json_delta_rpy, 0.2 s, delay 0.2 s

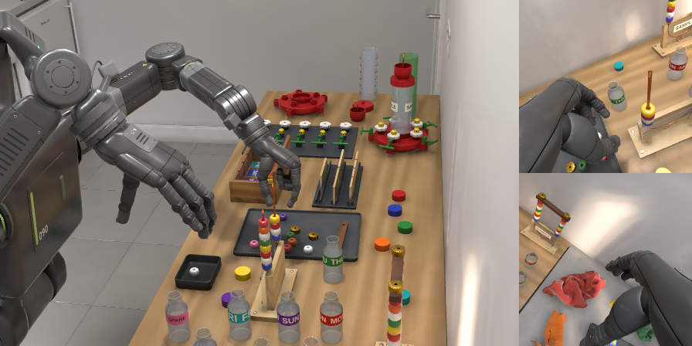R 436 -302 432, 0 0 -100, 100 0 0, 96, tips 15 -12 123, 21 106 124, 4 106 125, -13 107 122, -28 104 102. L 486 228 163, -1 -34 -94, -100 1 0, 16, tips 15 -25 124, 16 -69 125, 6 -44 72, -10 -40 64, -21 -39 59. Base. Camera 745 -1081 914, -20 87 -46, 98 20 -5

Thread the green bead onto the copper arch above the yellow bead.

{"left": {"position": {"x": 0.5, "y": 37.4, "z": -29.1}}}
